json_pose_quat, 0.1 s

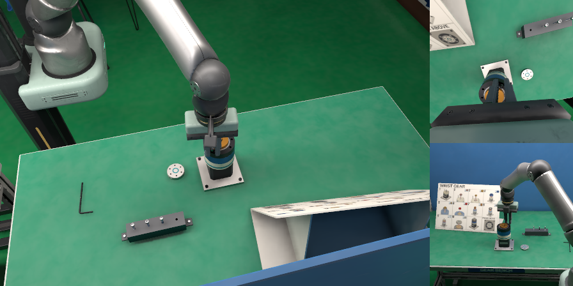R 390 -469 145, 0 0 -100, -99 14 0, 12. Camera 291 -962 827, 13 60 -79, 97 -23 -2
{"arm": {"position": [0.390, -0.469, 0.145], "rotation": [0.001, 0.654, -0.756, 0.001], "gripper": 0.012}}

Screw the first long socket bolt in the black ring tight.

{"arm": {"position": [0.389, -0.467, 0.145], "rotation": [0.001, 0.575, -0.818, 0.001], "gripper": 0.000}}
